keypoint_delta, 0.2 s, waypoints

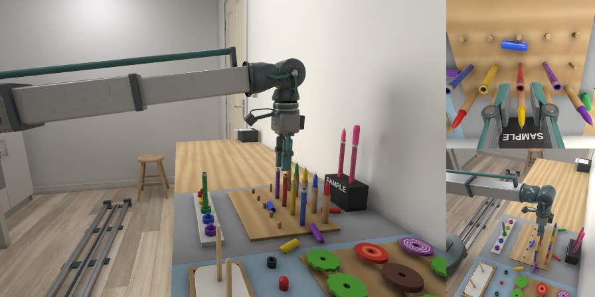R 157 189 639, -1 100 0, -18 0 98, 24. Base. Camera 1141, 0 22 98, 100 2 0

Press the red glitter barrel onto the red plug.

R507505501501500500501500500
